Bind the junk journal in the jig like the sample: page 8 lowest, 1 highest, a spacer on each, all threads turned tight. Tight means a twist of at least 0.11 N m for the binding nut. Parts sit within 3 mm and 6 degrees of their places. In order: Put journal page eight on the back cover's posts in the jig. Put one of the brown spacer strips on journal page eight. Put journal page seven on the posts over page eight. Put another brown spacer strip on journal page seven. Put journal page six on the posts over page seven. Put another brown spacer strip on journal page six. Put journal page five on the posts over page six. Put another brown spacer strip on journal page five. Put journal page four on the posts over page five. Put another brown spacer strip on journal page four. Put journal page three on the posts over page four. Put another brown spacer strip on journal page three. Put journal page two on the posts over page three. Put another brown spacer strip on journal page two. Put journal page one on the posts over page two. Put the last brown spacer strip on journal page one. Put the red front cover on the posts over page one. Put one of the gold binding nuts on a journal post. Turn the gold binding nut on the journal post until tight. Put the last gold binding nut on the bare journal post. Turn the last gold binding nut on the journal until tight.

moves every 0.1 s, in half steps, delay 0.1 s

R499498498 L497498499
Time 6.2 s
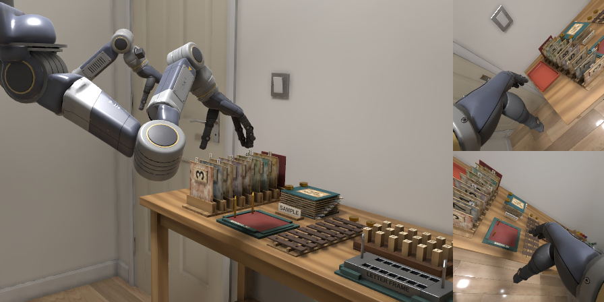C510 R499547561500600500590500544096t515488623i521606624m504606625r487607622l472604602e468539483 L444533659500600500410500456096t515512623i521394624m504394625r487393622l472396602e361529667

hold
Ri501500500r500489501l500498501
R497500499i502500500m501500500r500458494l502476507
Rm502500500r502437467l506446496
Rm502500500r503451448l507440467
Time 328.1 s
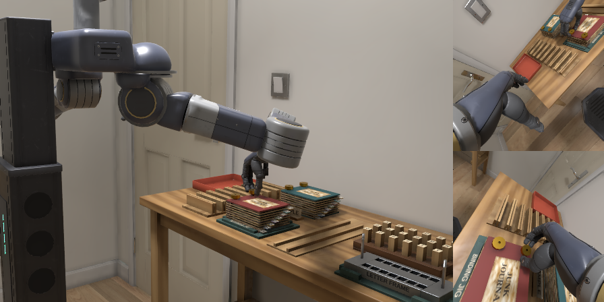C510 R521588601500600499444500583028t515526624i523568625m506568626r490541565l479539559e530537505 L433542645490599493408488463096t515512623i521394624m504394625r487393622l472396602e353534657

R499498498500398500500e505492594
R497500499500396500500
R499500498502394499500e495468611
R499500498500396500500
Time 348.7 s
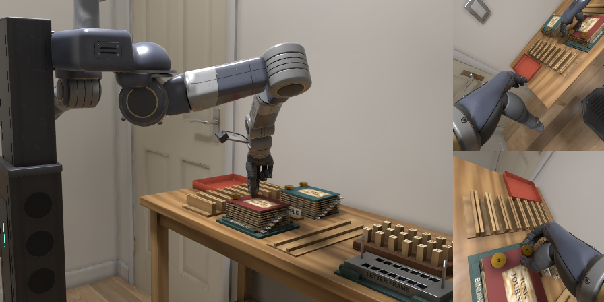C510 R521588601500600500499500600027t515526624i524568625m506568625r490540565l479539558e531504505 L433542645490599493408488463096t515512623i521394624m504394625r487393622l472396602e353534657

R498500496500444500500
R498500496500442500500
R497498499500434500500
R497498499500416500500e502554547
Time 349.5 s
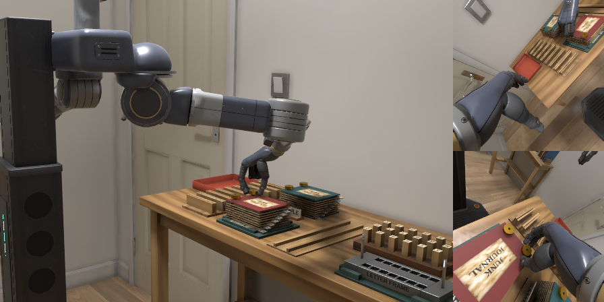C510 R521588601500600501406500534027t515526624i524568625m506568625r490540566l479539560e531527522 L433542645490599493408488463096t515512623i521394624m504394625r487393622l472396602e353534657

R497500497499400498500
R498498496499416498500
R500498496499440498500
R501498497499470498500
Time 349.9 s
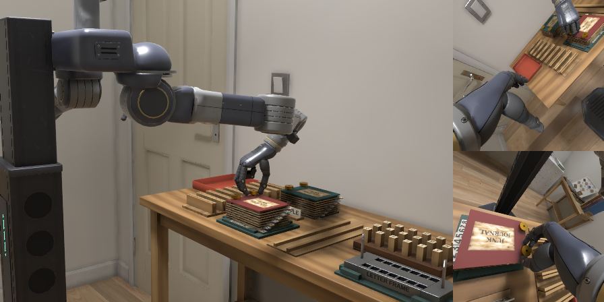C510 R521588601499600501404499473028t515525624i524568625m506568625r490540566l479539560e527525540 L433542645490599493408488463096t515512623i521394624m504394625r487393622l472396602e353534657

hold
hold
hold
Rt500501500i500499500m500498500
Rt500505500i500495500m500495500
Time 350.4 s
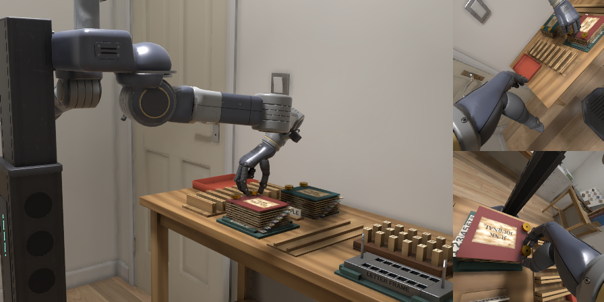C510 R521588601500600500405500469028t515525624i524568625m506568625r490540566l479539560e527525541 L433542645490599493408488463096t515512623i521394624m504394625r487393622l472396602e353534657

Rm500495500
Rt499500500i499495500m500495500
Rt500499500i499495500m500495500
Rt500505499i499498500m500498499
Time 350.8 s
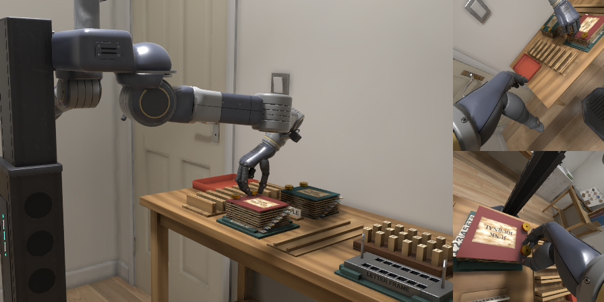C510 R521588601500600500405500469022t515526625i524563626m506563626r490540566l479539560e527525541 L433542645490599493408488463096t515512623i521394624m504394625r487393622l472396602e353534657

Rt501513497i499497499m500497498r500500497l500500498
Rt501518495i499495498m500495497l501500497
Rr500500497
R498500496500512500500t501515496i499492497m499492497r500500497l501501497e504496494
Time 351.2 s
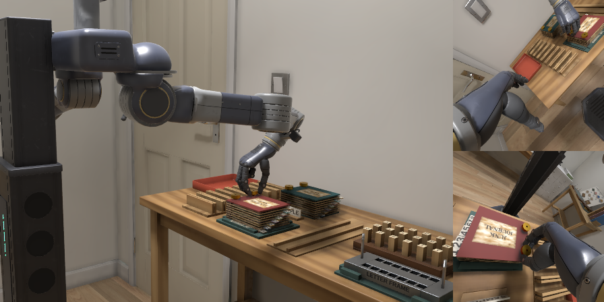C510 R521588601500600500405500470019t516529624i523563626m507563625r490540564l479539557e527525541 L433542645490599493408488463096t515512623i521394624m504394625r487393622l472396602e353534657

R498500496500532500500r500500497
R498500496502564499500i499493498r500500497l500500498
R499500498502596499500m500493497r500500497l500500498e525512405
R501500497500610500500
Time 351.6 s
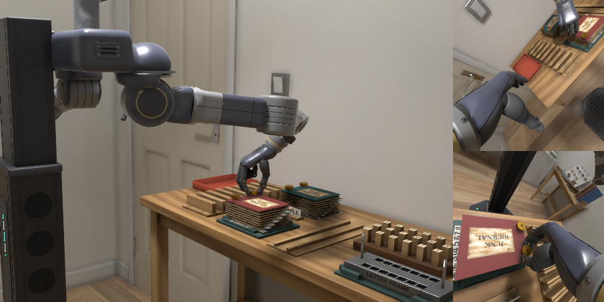C510 R521588601501600500401501516019t515529624i524562625m506563625r490540560l479540554e531526527 L433542645490599493408488463096t515512623i521394624m504394625r487393622l472396602e353534657

R501500497500614500500r500501497l500501498e512496384
R499500498502610499500
R499500498502602499500e499472416
R499500498503588501500r499501499l500501499e499444446
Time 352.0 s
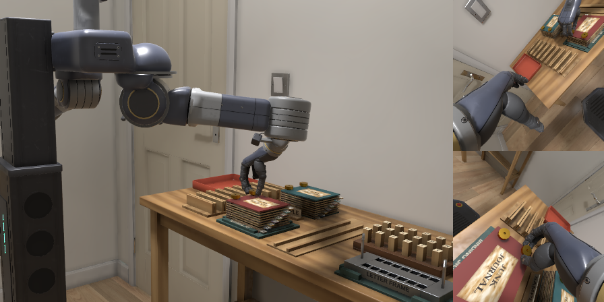C510 R521588601501600500437501578019t515529624i524562625m506563625r490541557l479541552e532525510 L433542645490599493408488463096t515512623i521394624m504394625r487393622l472396602e353534657

R499500498503568501500
R499500498500554500500e497428499
R499500498500550500500r500502499
R499500498500548500500
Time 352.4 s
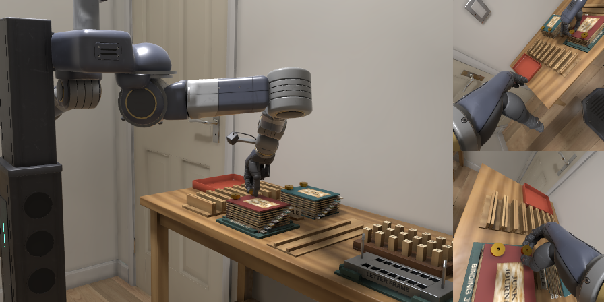C510 R521588601501600500483500598019t514529624i524562625m506563625r490542556l478542551e532511503 L433542645490599493408488463096t515512623i521394624m504394625r487393622l472396602e353534658

R501500497500546500500e488424538
R498500496500544500500e492458527
R498500496501542502500e501508508
R499500498501542502500e511546489
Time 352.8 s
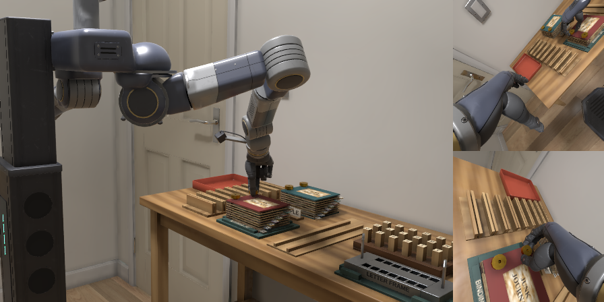C510 R521588601501600500516500599019t514529624i524562625m506564625r490543556l478542551e530496509 L433542645490599493408488463096t515512623i521394624m504394625r487393622l472396602e353534657

R499500498500544500500e515568483
R499500498500548500500
R499500498500568500500
R499500498500588500500e506544556
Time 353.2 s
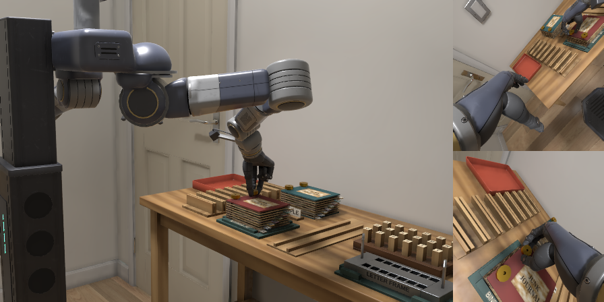C510 R521588601500600500557500582019t514529624i524562625m506564625r490543556l478542551e532510509 L433542645490599493408488463096t515512623i521394624m504394625r487393622l472396602e353534657

R499500498500604500500e502534586
R499500498500612500500
R499500498500598500500e486534595
R499500498500576500500t503514496m499492497
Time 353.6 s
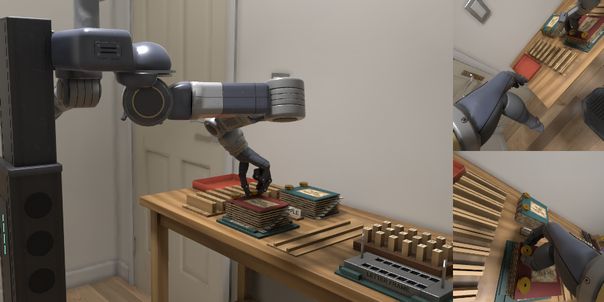C510 R521588601500600501596500528019t514529624i524562625m506563625r490543556l478542551e532516524 L433542645490599493408488463096t515512623i521394624m504394625r487393622l472396602e353534657

R498500496498546501500
R498500496498518501500
hold
hold
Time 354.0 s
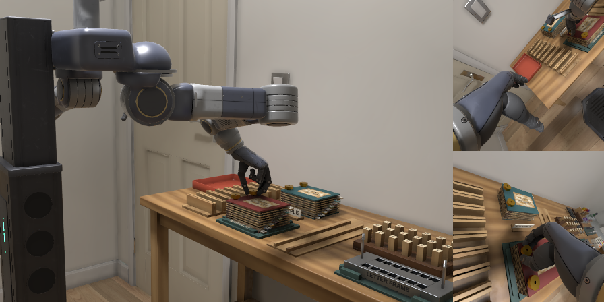C510 R521588601501600500600499500019t515529624i524562625m506563625r490543556l478542551e529520534 L433542645490599493408488463096t515512623i521394624m504394625r487393622l472396602e353534657

R498500496500498500500t502513497i499494498m500493498
R498500496500494500500t501506499i500497499m500497499
R498500496500486500500t500499500i500501500m500501500e504488490
R499500498500474500500t500498500i500501500m500502500
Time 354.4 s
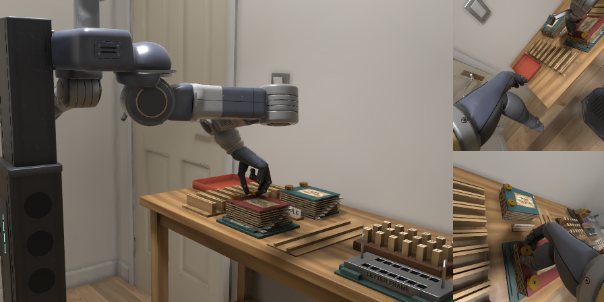C510 R521588601501600500600499505020t516528624i524563625m506564625r490543556l478542551e530519533 L433542645490599493408488463096t515512623i521394624m504394625r487393622l472396602e353534657

R499500498500452500500t499497500i500502500m500503500
R501498497500430500500t499497500i500503500m500503500e513476434
R500498496500412500500
R498498496501402502500t500499500i500503500r500499501l500499501e505472409
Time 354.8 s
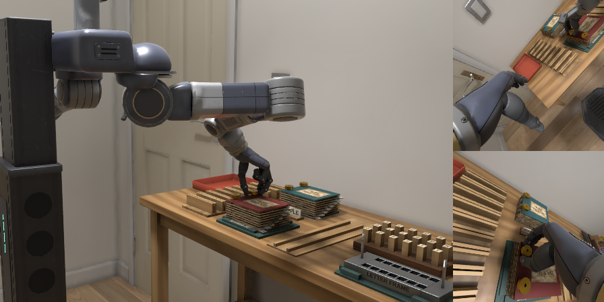C510 R521588601500600500590500544026t515525624i524566626m506567625r490543556l478542551e532516524 L433542645490599493408488463096t515512623i521394624m504394625r487393622l472396602e353534658

R498500496501406502500r500500503l500499504
R501500497500412500500r500499504l500499503e495460441
R500498500502424499500m501501500r500497505l501499505e491444473
R500498500503440501500r500498505l501499504
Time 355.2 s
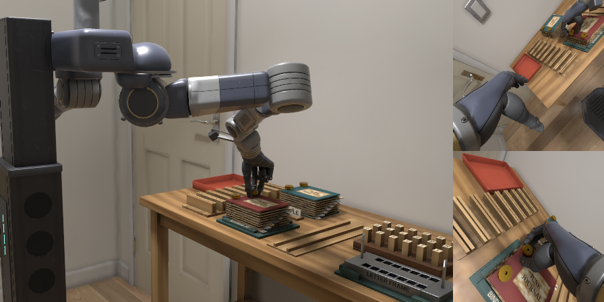C510 R521589601500600499540501591028t515525624i524568626m506568625r490542560l478540554e532509508 L433542645490599493408488463096t515512623i521394624m504394625r487393622l472396602e353534657

R502498499501450502500r500499504l501499503
R502498499500454500500l500500502
R502498499502454499500r500500502l500500501
R499498498502450499500l500500501e508582468
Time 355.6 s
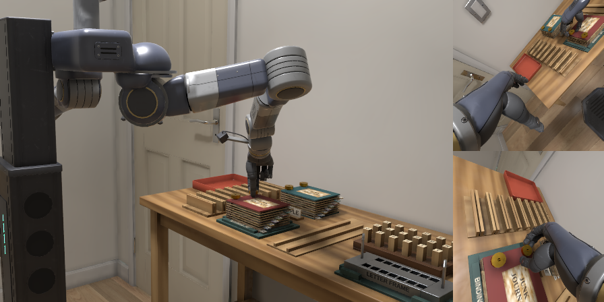C510 R521588601500600499503501600029t515525624i524569626m507569625r490540564l479539559e531501506 L433542645490599493408488463096t515512623i521394624m504394625r487393622l472396602e353534657

R498498496500442500500
R498500496500438500500r500500501
R497500499500428500500
R497500499500412500500e502550551
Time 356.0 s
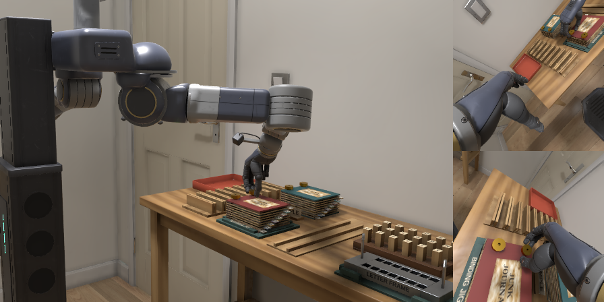C510 R521588601500600500453500588029t515525624i524569626m507569625r490540566l478539559e532523504 L433542644490599493408488463096t515512623i521394624m504394625r487393622l472396602e353534657

R499500498500400500500
R500498500499396498500e497516597
R497498499499394498500
R499498498500394500500e483490614
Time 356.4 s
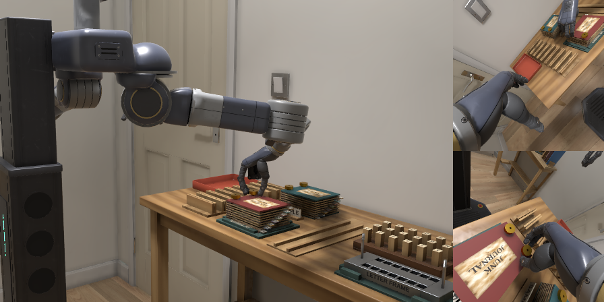C510 R521588601500600500405500530029t515525624i524569626m507569625r490540566l478539559e531528523 L433542645490599493408488463096t515512623i521394624m504394625r487393622l472396602e353534657

R498500496500404500500
R499498498499422498500
R498498496499446498500
R500498496499474498500
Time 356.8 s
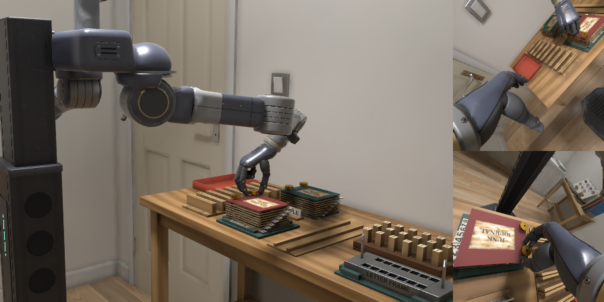C510 R521588601499600500403499475029t515525624i524569626m507569625r490540566l478539559e528526538 L433542645490599493408488463096t515512623i521394624m504394625r487393622l472396602e353534657

hold
hold
hold
Rt500505500i500494500m500495500
hold
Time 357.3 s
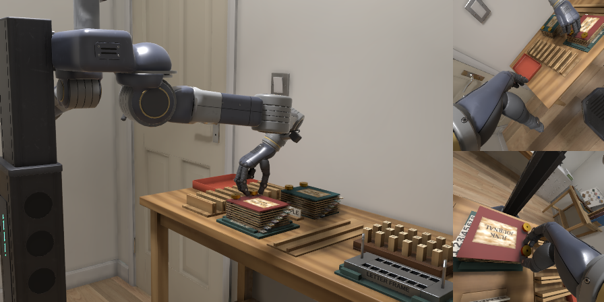C510 R521588601500600500405500469029t515525624i524568626m507568625r490540566l478539559e526526541 L433542645490599493408488463096t515512623i521394624m504394625r487393622l472396602e353534657

Rt500505500i499494500m500494500
Rt499500500m500494500
Rt500502499m500499499
Rt500508498i500496498m500498498r500500499
Rt501514497i499494498m499496498r500500497l501500497
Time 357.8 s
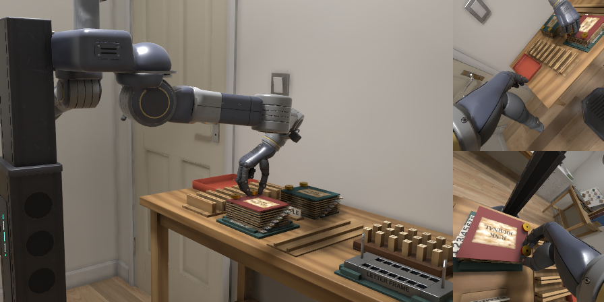C510 R521588601500600500405500469021t515527625i524563626m507563626r490540566l478539559e526526541 L433542645490599493408488463096t515512623i521394624m504394625r487393622l472396602e353534657

Rt501516496i499492498m499493498
R499500498500508500500i499492498r500500497e501494497
R498500496502526499500i499491497m500493497r500500497l501500498
R498500496502554499500l501500498
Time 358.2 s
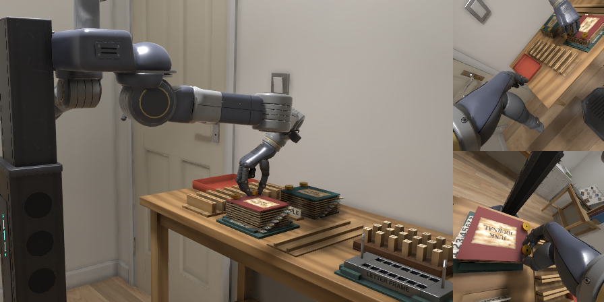C510 R521588601500600500403500474018t515529624i524563626m506562625r490540562l479539556e527525541 L433542645490599493408488463096t515512623i521394624m504394625r487393622l472396602e353534657

R498500496500586500500t502515496r500500497l500500498e523514416
R501500497500608500500e522508393
R500500496502614499500t503515496m500495498r500501497l500500498
R500500496503610501500e506494391
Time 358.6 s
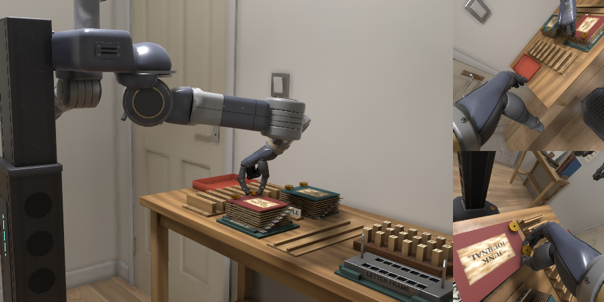C510 R521588601501600499409501541018t514529624i524562625m506562625r490540559l479539554e531527523 L433542645490599493408488463096t515512623i521394624m504394625r487393622l472396602e353534657

R499500498503604501500
R499500498500594500500t504515496i498492498m500494498r499501498l500501499e499456435
R498500496500574500500e500434465
R499500498500558500500
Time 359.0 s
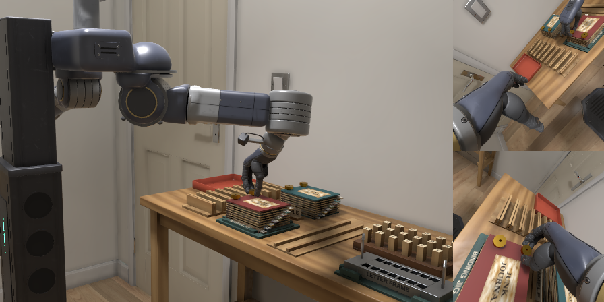C510 R521588601500600500461500592019t514529624i524563626m506563625r490541557l479540552e532522504 L433542645490599493408488463096t515512623i521394624m504394625r487393622l472396602e353534657

R499500498500550500500m499493497r500502499l500501499e497428508
R498500496500548500500
R498500496500546500500
R497500497500546500500e493450525
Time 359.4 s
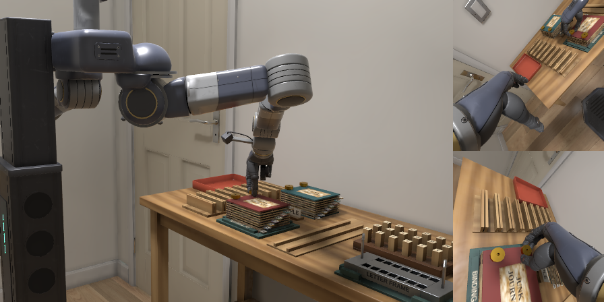C510 R521588601500600500502500600018t515529624i524563626m506562625r490543556l478541551e530501506 L433542645490599493408488463096t515512623i521394624m504394625r487393622l472396602e353534658

R497500497500544500500e501504508
R499500498500544500500e508540494
R501500497500546500500
R499500498500550500500
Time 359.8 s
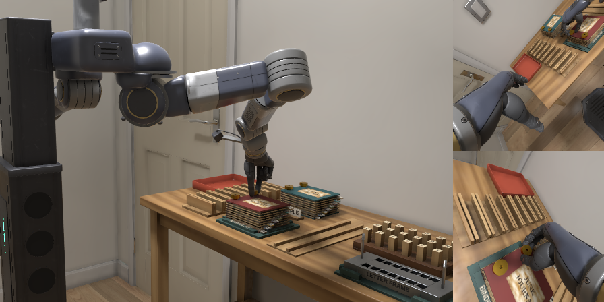C510 R521588601500600500531500595018t515529624i524563626m506562625r490543556l478541551e531503507 L433542645490599493408488463096t515512623i521394624m504394625r487393622l472396602e353534657

R499500498500568500500
R500500500500590500500e506542560
R500500500500604500500e500536591
R500500500499610498500e493532607
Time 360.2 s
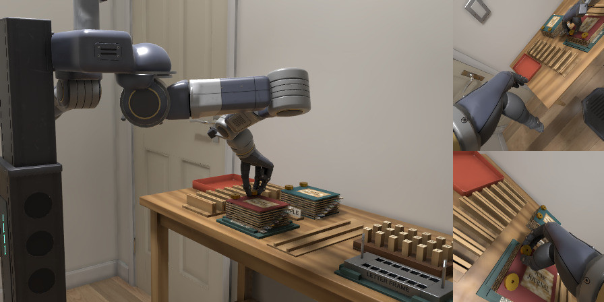C510 R521588601499600501583500555018t515529624i524563626m506562625r490543556l478541551e532513518 L433542645490599493408488463096t515512623i521394624m504394625r487393622l472396602e353534658

R500500500499598498500
R499500498500576500500e485526572
R498500496498546501500
R499500498498518501500
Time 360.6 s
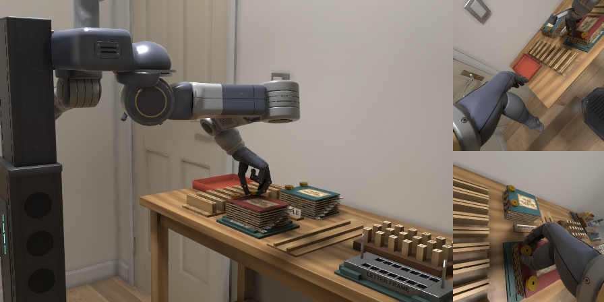C510 R521588601500600501600500501018t515529624i524563626m506562625r490543556l478541551e530519533 L433542645490599493408488463096t515512623i521394624m504394625r487393622l472396602e353534657

hold
Ri498491497m500495498l500501500
Rt502513496
Rt501506498i499496499m500498499
R499500498500498500500t500499500i501500500m500501500l500499500
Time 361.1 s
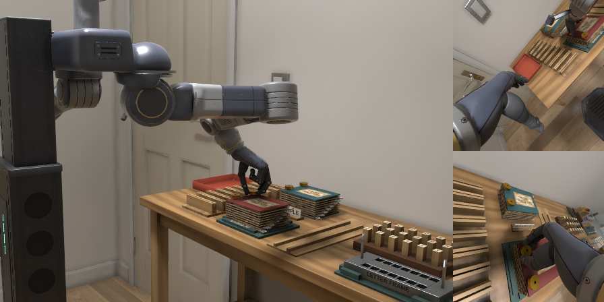C510 R521588601500600500600500500019t515529624i523563626m506562625r490543556l478542551e529519534 L433542645490599493408488463096t515512623i521394624m504394625r487393622l472396602e353534657

R498500496500488500500t500498500i500502500m500502500
R498500496500478500500t500497500i500503500m500503500
R501500497500458500500t500496500i500504500m500504500e508482466
R499500498500436500500t500498500
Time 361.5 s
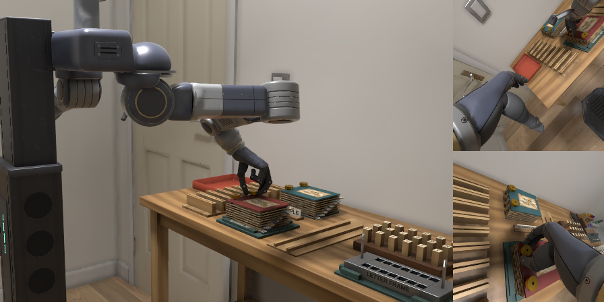C510 R521589601500600500599500513025t515526624i524566626m506565625r490543556l477541551e530518532 L433542645490599493408488463096t515512623i521394624m504394625r487393622l472396602e353534657

R498498496500418500500i500503500e512476421
R500500496500404500500e508470410
R501500497500404500500
R498500496501410502500e496464430
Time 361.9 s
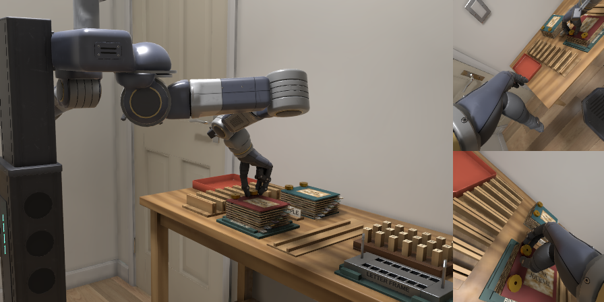C510 R521589601501600499571500570029t515524624i524569626m506567625r490543556l477541551e532512516 L433542645490599493408488463096t515512623i521394624m504394625r487393622l472396602e353534657

R497500497501418502500e492450460
R499500498501436502500e490444491
R502500499501450502500t500499500
R502498499502454499500
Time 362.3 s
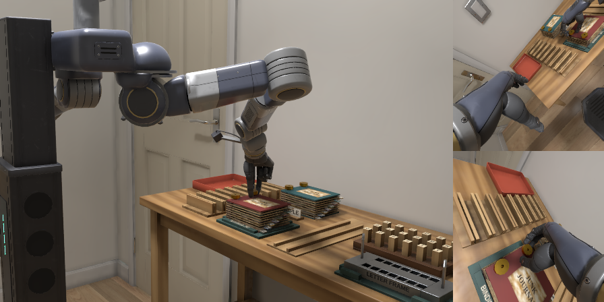C510 R521589601500600499523501597028t515525624i524569626m506568625r490543556l477541551e531502507 L433542645490599493408488463096t515512623i521394624m504394625r487393622l472396602e353534657

R502498499502454499500e505534481
R502500499500452500500i500501500r500499501l501500501
R498500496500446500500t500501500i500500499r500499502
R497498497500440500500i500499500m501501500r500498506l501498505
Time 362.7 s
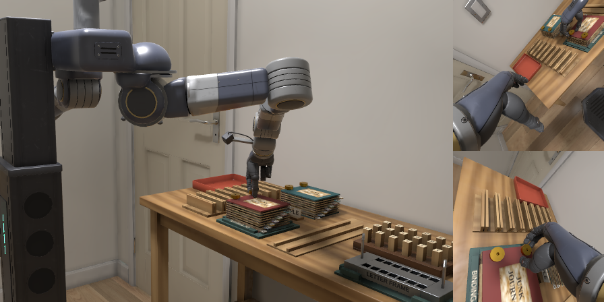C510 R521589601500600500482500598029t515524624i524569625m506568625r490542557l478541552e532512503 L433542645490599493408488463096t515512623i521394624m504394625r487393622l472396602e353534657

R497498499502436499500
R497500499502422499500r500499503l500499503e502558536
R499500498499408498500r500500502l501500502
R500500500499398498500r500500502
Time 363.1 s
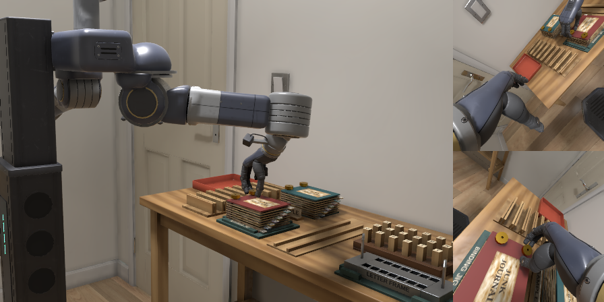C510 R521588601500600500438500578028t515525624i524568626m507568625r490541562l478539556e532523505 L433542645490599493408488463096t515512623i521394624m504394625r487393622l472396602e353534657

R497500499500394500500r500500502l501500502e495512606
R497500497500394500500r500500502l500500502
R499500498499396498500t499500500r500500502e479490615
R499498498499412498500l500500501
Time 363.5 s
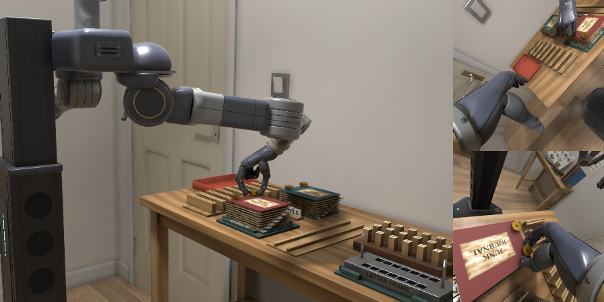C510 R521588601499600501400499501028t516525624i524568626m507568625r490541565l479539559e530526532 L433542645490599493408488463096t515512623i521394624m504394625r487393622l472396602e353534657

R501498497499434498500r500499501
R501500497499462498500
R501500497499486498500
hold
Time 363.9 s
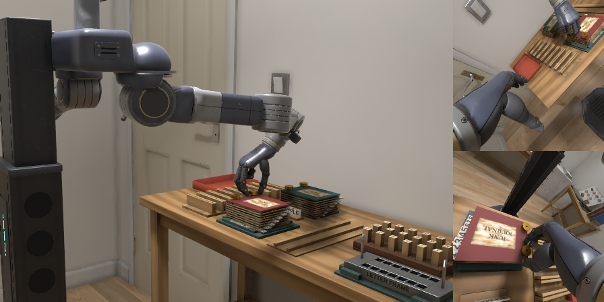C510 R521589601500600500405500469028t515525624i524568626m507568625r490540566l479539559e526525541 L433542645490599493408488463096t515512623i521394624m504394625r487393622l472396602e353534657

hold
Rt500503500i500496500m500497500
Rt500505500i500494500m500495500
Ri500494500m500495500
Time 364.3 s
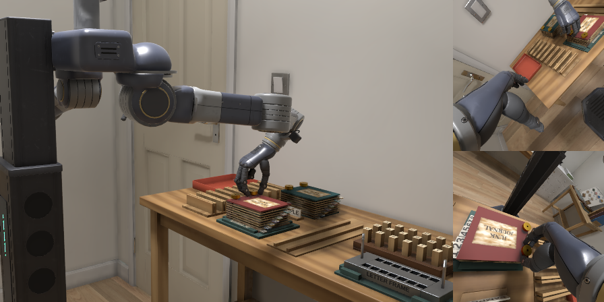C510 R521589601500600500405500469023t515528624i524565626m507566625r490540566l479539559e526525541 L433542645490599493408488463096t515512623i521394624m504394625r487393622l472396602e353534657

R498498496t500501500i500494500m500495500
Rt500504499i499497499m500498499
Rt501511497i499496498m499497498r500501498l500501498
R501500497500502500500t501516495i499494497m499495497r500500497l501500497
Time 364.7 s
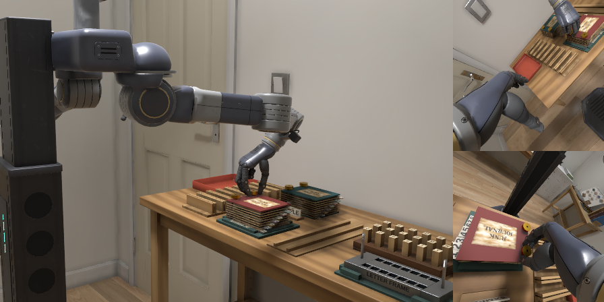C510 R521588601500600500405500469020t515528624i524563626m506564625r490540565l478539559e527525541 L433542645490599493408488463096t515512623i521394624m504394625r487393622l472396602e353534657

R499500498500518500500r500500497l501501497
R498498496500538500500t501514496i499493498m500493498r500500497l501501498e513500469
R498498496502570499500r500500497l500500498
R498498496502598499500r500500497l500500498e525510400
